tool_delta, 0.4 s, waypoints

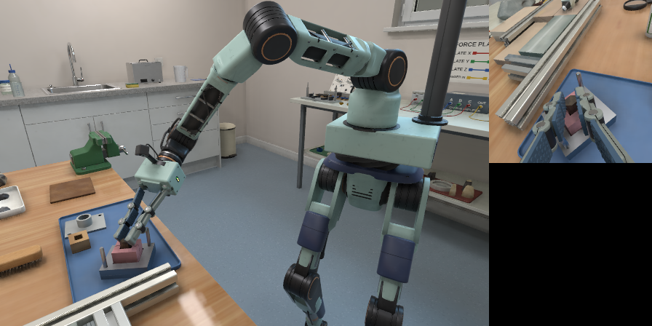R -255 368 547, -31 51 -80, -93 -1 36, 17. Camera 447, -1 36 93, 100 2 0

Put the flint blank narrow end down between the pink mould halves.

R499500500500500500512
